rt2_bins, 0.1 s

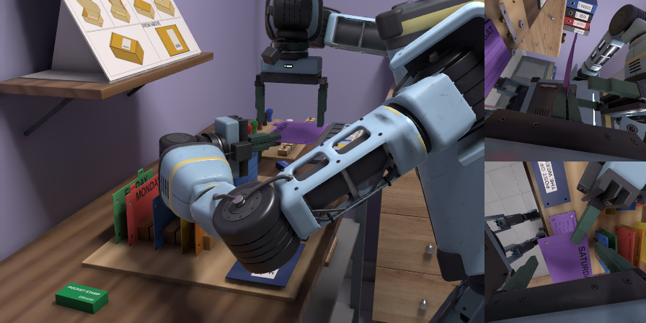R 336 10 1091, 0 0 -100, 100 1 0, 110. L 364 28 1050, -65 -76 1, 0 1 100, 1. Base. Camera 73 1080 1357, 31 -90 -31, -95 -32 0

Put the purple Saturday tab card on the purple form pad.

0 128 127 124 128 128 128 1 128 128 128 128 128 128 255 128 128 128
